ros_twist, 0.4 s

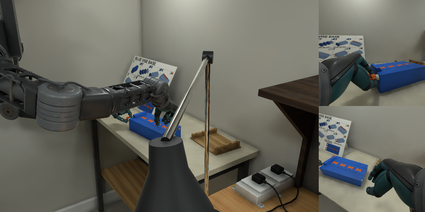R 609 -184 144, -14 35 -93, 93 36 0, 20, tips 15 29 124, 24 64 125, 6 64 125, -10 40 66. L 533 109 53, 61 -43 -67, -79 -35 -50, 8, tips 15 -31 124, 15 -63 125, 7 -45 63, -10 -42 56. Base. Camera 271 -1178 595, 29 89 -34, 95 -31 0

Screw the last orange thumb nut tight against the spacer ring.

right_twist: {linear: {x: 0.000, y: 0.000, z: 0.000}, angular: {x: 0.00, y: 0.00, z: 0.00}}
right_gripper: {position: 0.021}
right_thumb: {thumb_x: 0.000, thumb_y: 0.000, thumb_z: 0.000}
right_index: {index_x: 0.000, index_y: 0.000, index_z: 0.000}
right_middle: {middle_x: 0.000, middle_y: 0.000, middle_z: 0.000}
right_ring: {ring_x: 0.000, ring_y: 0.000, ring_z: 0.000}
left_twist: {linear: {x: 0.000, y: 0.000, z: 0.000}, angular: {x: 0.00, y: 0.00, z: 0.00}}
left_gripper: {position: 0.014}
left_thumb: {thumb_x: 0.000, thumb_y: 0.013, thumb_z: 0.000}
left_index: {index_x: 0.000, index_y: -0.009, index_z: 0.000}
left_middle: {middle_x: 0.000, middle_y: 0.000, middle_z: 0.002}
left_ring: {ring_x: 0.000, ring_y: 0.000, ring_z: 0.000}
cmd_vel: {linear: {x: 0.000, y: 0.000}, angular: {z: 0.000}}
